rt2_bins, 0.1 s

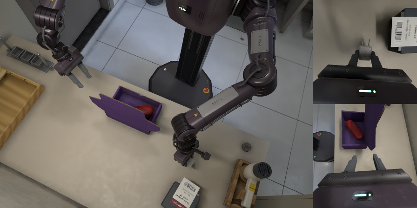R 576 -261 215, 10 59 -80, 97 11 21, 50. L 611 279 63, 11 28 -95, 98 -17 6, 36. Base. Camera 834 221 1048, -35 -18 -92, -51 86 3

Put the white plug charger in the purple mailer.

0 128 128 128 128 128 128 140 112 122 136 128 129 115 254 128 128 128
